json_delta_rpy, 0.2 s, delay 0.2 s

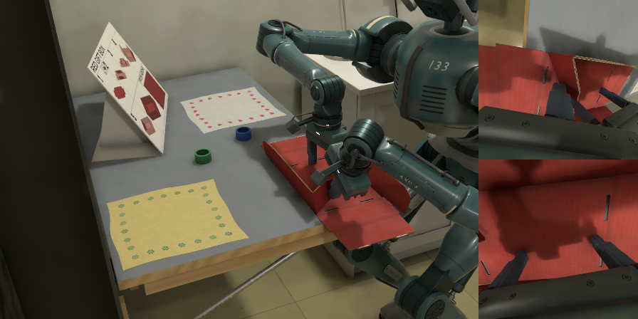R 378 -12 795, 1 0 -100, 0 -100 0, 110. L 440 112 819, -6 -50 -86, -11 -86 50, 0. Base. Camera 1049 950 1488, -36 -79 -49, -89 45 -7

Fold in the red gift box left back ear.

{"left": {"position": {"x": 0.2, "y": -3.5, "z": 0.4}, "grip": 0.01}}
